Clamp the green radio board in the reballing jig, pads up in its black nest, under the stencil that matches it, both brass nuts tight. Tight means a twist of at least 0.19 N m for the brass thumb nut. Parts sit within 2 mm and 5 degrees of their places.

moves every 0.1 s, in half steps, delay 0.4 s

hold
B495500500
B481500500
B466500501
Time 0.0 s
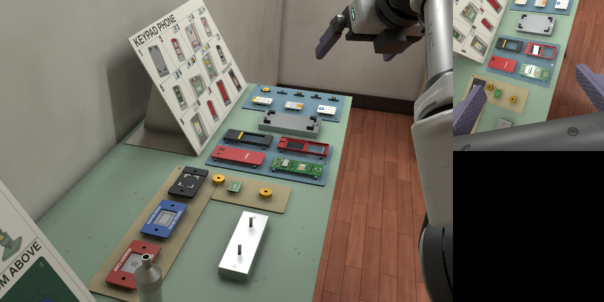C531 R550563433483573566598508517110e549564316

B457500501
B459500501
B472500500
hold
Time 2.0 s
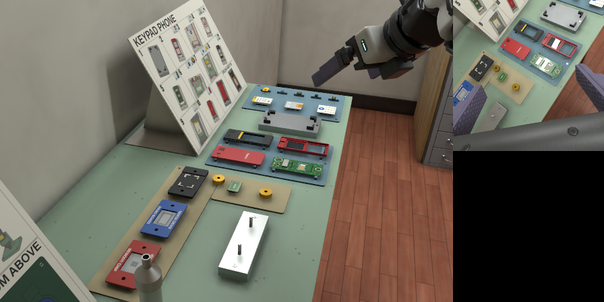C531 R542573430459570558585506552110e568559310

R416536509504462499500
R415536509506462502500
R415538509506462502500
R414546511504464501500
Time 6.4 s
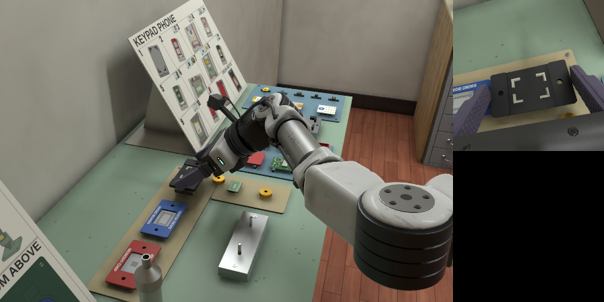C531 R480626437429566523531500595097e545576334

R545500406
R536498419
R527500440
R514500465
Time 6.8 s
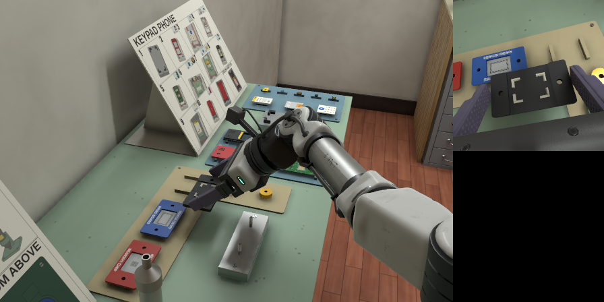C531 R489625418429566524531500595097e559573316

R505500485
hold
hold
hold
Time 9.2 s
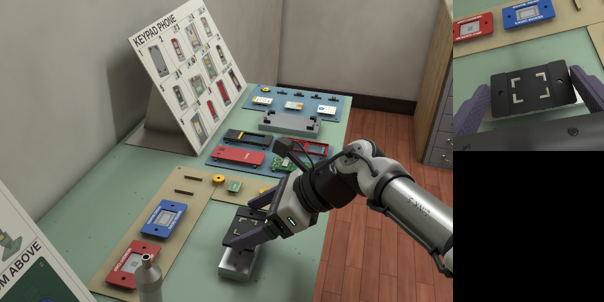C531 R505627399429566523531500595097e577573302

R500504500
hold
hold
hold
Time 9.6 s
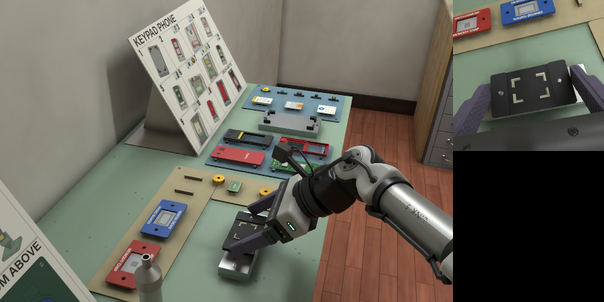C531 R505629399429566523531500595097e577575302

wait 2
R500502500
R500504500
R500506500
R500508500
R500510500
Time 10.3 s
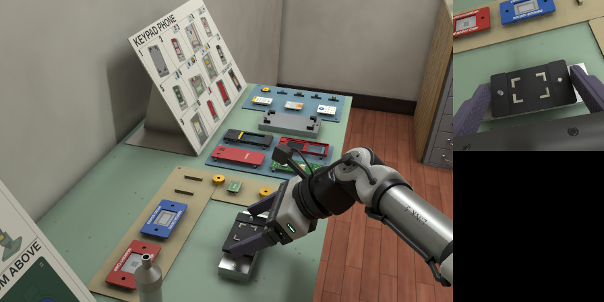C531 R505629399429566523531500595097e577575302

R500510500
R500506500
hold
hold
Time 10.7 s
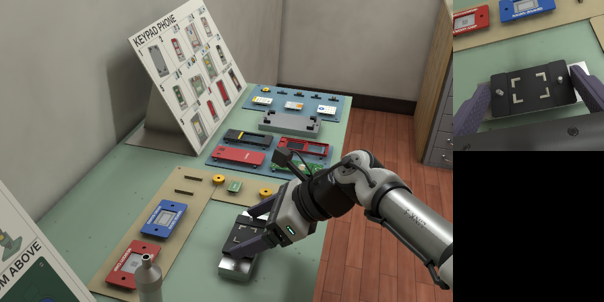C531 R505631399429566523531500595097e577577302

R500502500500500500510
R500502500500500500506
hold
hold
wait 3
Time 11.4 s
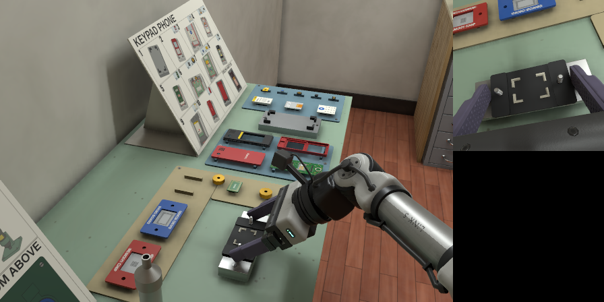C531 R505632399429566523531500595097e577578302

hold
R499480502
R499462508500500500490e491464508
R499456534
R499466563499500497478
R498482586
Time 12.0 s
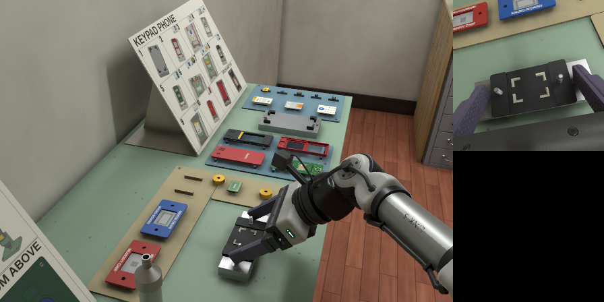C531 R505632399429566524531499595103e577577302

R497492596499500497475e410500577
R496498598e414504583
R497500596500500500489e423506590
R497502594e432506587
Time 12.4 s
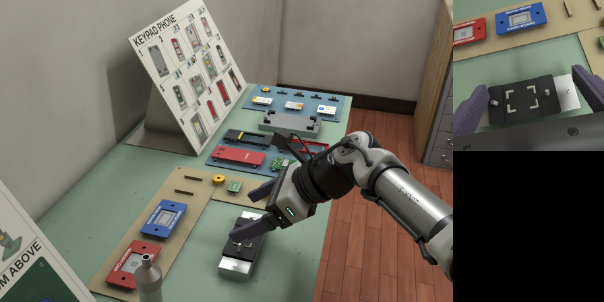C531 R504624408430567523531500595087e566572309

R499502589501500498497e442508588
R499504565
R500514536
R499510515
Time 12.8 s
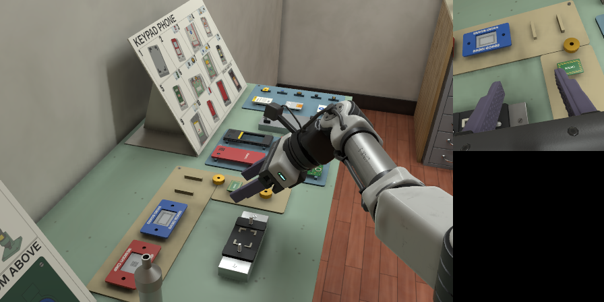C531 R504624428430568523531500595059e550574327

hold
R500502500
hold
R498502499498500499493
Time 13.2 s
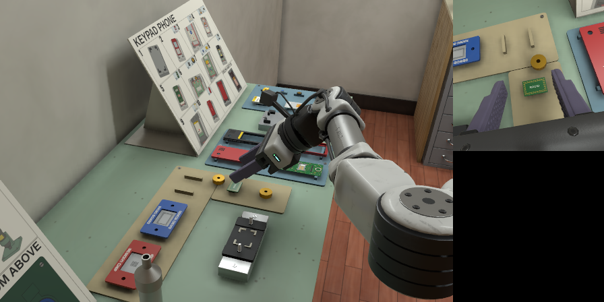C531 R503626440431568523531500595056e544575336

R493514502
R486526504500500500489
R486532504
R490532503
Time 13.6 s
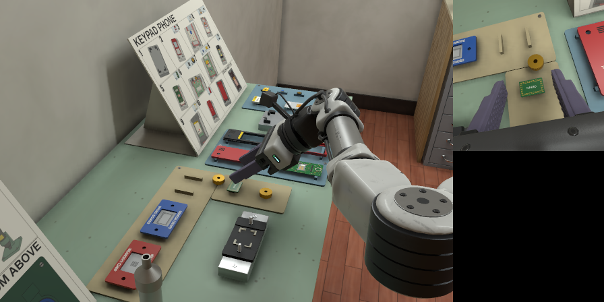C531 R503626440431569523531500595056e544575336

R496526501
R498520499
hold
R500504500
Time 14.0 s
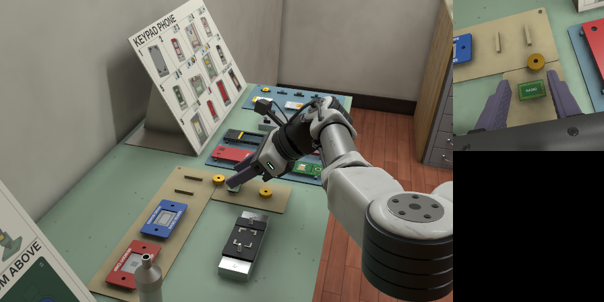C531 R501632440431569523531500595045e544579337

hold
hold
R500500500500500500477
hold
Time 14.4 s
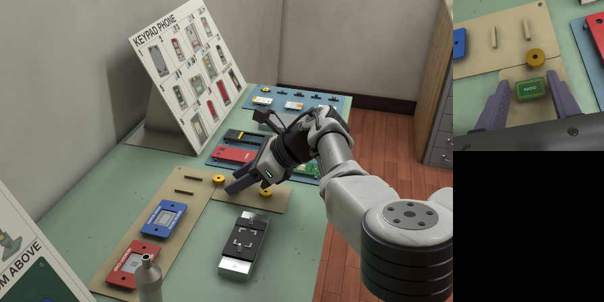C531 R501635440431569523531500595045e544581337

hold
hold
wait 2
R500496500
R500476500
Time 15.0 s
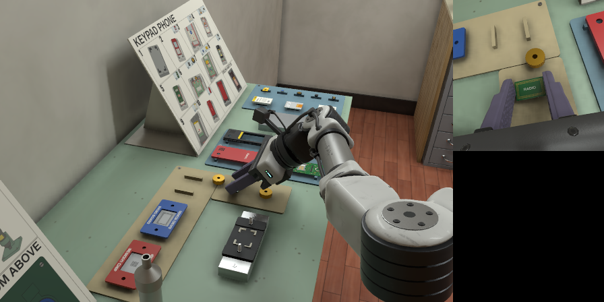C531 R501635440431569523531500595035e544581337

R501458492
R502454463
R504464432e541466431
R507478407
R509490400
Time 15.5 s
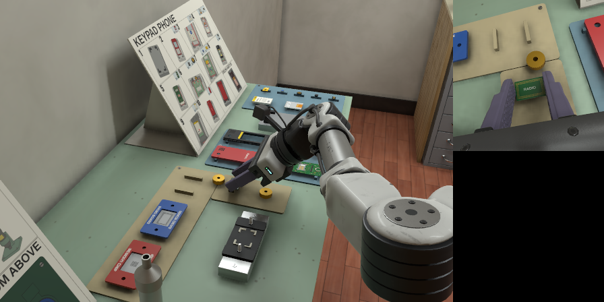C531 R501629439431568523531500595035e544578337

R509496395
R509498395e589484412
R509498401
R507504412
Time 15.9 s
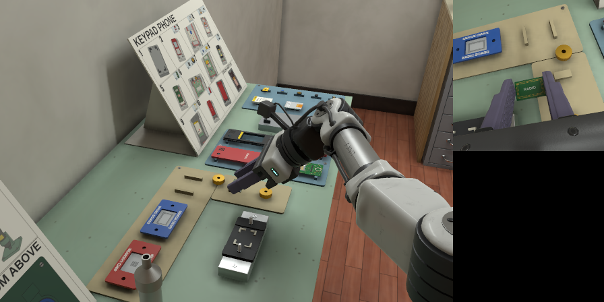C531 R502625423431568523531500595035e555574320

R505514442
R501526473
R500530494498500499500
R501526498
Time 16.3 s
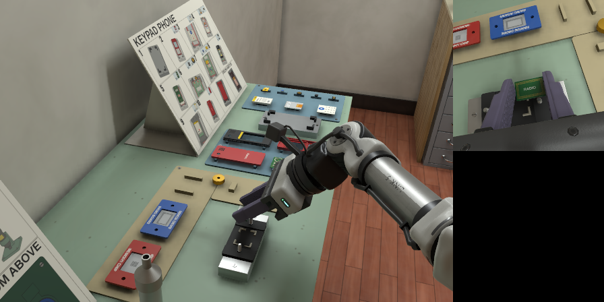C531 R504625403431568523531500595035e573571304

R502514501
hold
hold
R500502500
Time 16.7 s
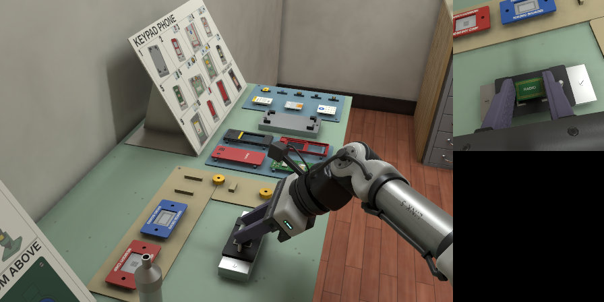C531 R504630399431569523531500595035e576575302

R500504500
hold
hold
R500502500500500500510
R500502500500500500506
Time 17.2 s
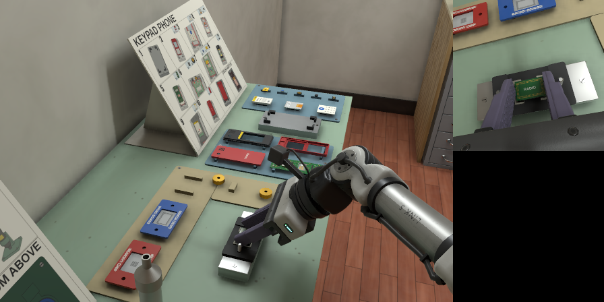C531 R504631399431569523531500595035e576576302

hold
hold
hold
hold
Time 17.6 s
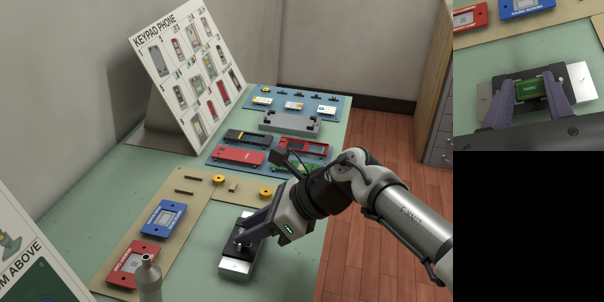C531 R504631399431568523531500595035e576576302

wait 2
R495478502
R487458506498500499522
R457458519e467466522
R425474533501500503540e447480539
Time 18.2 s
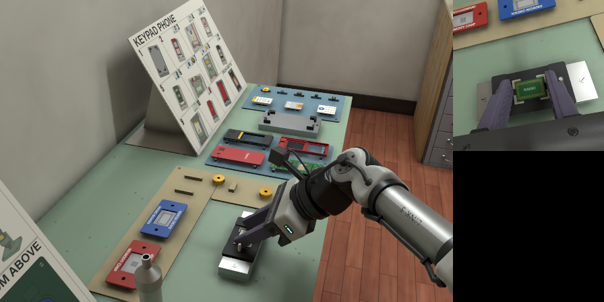C531 R504631399431568523531500595041e576576302

R403488543501500503540
R400494544501500503540
R403492543501500504533
R410496541501500504525e445506555
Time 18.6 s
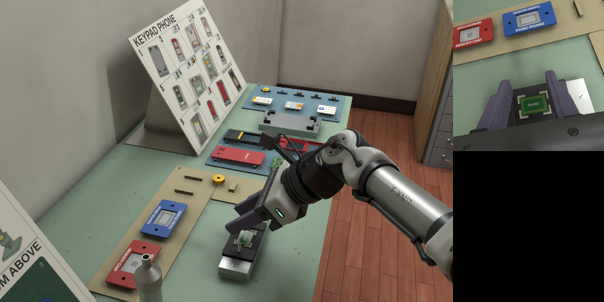C531 R496624403430568523531500595056e570571307

R432506532e460504541
R457514519
R480512508
hold
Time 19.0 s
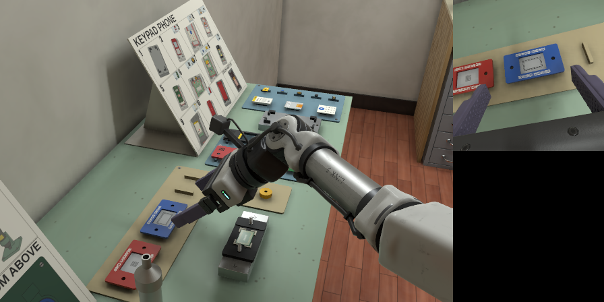C531 R476622412429567523531500595110e557572318

hold
R501500498
hold
hold
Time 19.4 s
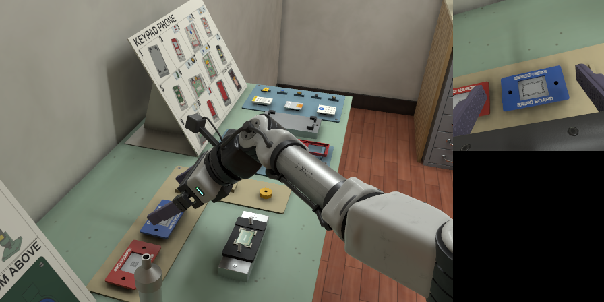C531 R470624414429566523531500595110e554573322

R493516502
R486530504500500500497
R484538505
R490536505
R495530502
R499522502
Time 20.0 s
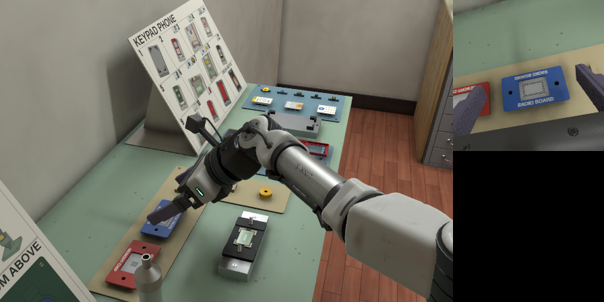C531 R469627415429566523531500595110e553575322

R500512500
hold
hold
hold
